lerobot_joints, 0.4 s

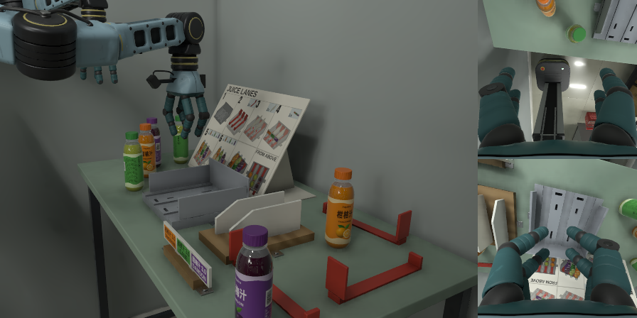R joints 67 44 -58 70 -111 99 104, 570 -336 204, 0 0 -100, -10 100 0, 24, tips 19 -20 131, 19 20 132, -19 20 132, -19 -20 132. L joints 91 2 -78 73 -92 102 -19, 472 -55 307, 0 0 -100, 0 -100 0, 112, tips 19 66 131, 19 -66 131, -19 -66 131, -19 66 131. Torso joints 770. Base. Camera 116 -1150 397, 57 77 -27, 80 -59 1
{"right_j1.pos": 67.3, "right_j2.pos": 44.1, "right_j3.pos": -57.6, "right_j4.pos": 69.8, "right_j5.pos": -111.0, "right_j6.pos": 98.7, "right_j7.pos": 103.9, "right_grip.pos": 21, "right_thumb_x.pos": 18.6, "right_thumb_y.pos": -19.5, "right_thumb_z.pos": 131.4, "right_index_x.pos": 18.6, "right_index_y.pos": 20.4, "right_index_z.pos": 131.6, "right_middle_x.pos": -18.6, "right_middle_y.pos": 20.4, "right_middle_z.pos": 131.6, "right_ring_x.pos": -18.6, "right_ring_y.pos": -20.2, "right_ring_z.pos": 131.6, "left_j1.pos": 91.2, "left_j2.pos": 2.2, "left_j3.pos": -78.4, "left_j4.pos": 73.5, "left_j5.pos": -92.3, "left_j6.pos": 101.5, "left_j7.pos": -18.8, "left_grip.pos": 100, "left_thumb_x.pos": 18.6, "left_thumb_y.pos": 66.1, "left_thumb_z.pos": 131.0, "left_index_x.pos": 18.6, "left_index_y.pos": -66.1, "left_index_z.pos": 131.0, "left_middle_x.pos": -18.6, "left_middle_y.pos": -66.1, "left_middle_z.pos": 131.0, "left_ring_x.pos": -18.6, "left_ring_y.pos": 66.2, "left_ring_z.pos": 131.0, "t1.pos": 769.8, "forward.pos": 0.0, "left.pos": 0.0, "turn_left.pos": 0.0}

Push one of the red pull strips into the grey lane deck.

{"right_j1.pos": 67.2, "right_j2.pos": 44.3, "right_j3.pos": -57.6, "right_j4.pos": 70.3, "right_j5.pos": -110.9, "right_j6.pos": 98.8, "right_j7.pos": 104.2, "right_grip.pos": 16, "right_thumb_x.pos": 18.6, "right_thumb_y.pos": -17.3, "right_thumb_z.pos": 131.3, "right_index_x.pos": 18.6, "right_index_y.pos": 16.8, "right_index_z.pos": 130.6, "right_middle_x.pos": -18.6, "right_middle_y.pos": 16.8, "right_middle_z.pos": 130.6, "right_ring_x.pos": -18.6, "right_ring_y.pos": -16.6, "right_ring_z.pos": 130.5, "left_j1.pos": 91.2, "left_j2.pos": 2.2, "left_j3.pos": -78.4, "left_j4.pos": 73.5, "left_j5.pos": -92.3, "left_j6.pos": 101.5, "left_j7.pos": -18.8, "left_grip.pos": 100, "left_thumb_x.pos": 18.6, "left_thumb_y.pos": 66.1, "left_thumb_z.pos": 131.0, "left_index_x.pos": 18.6, "left_index_y.pos": -66.1, "left_index_z.pos": 131.0, "left_middle_x.pos": -18.6, "left_middle_y.pos": -66.1, "left_middle_z.pos": 131.0, "left_ring_x.pos": -18.6, "left_ring_y.pos": 66.2, "left_ring_z.pos": 131.0, "t1.pos": 769.8, "forward.pos": 0.0, "left.pos": 0.0, "turn_left.pos": 0.0}
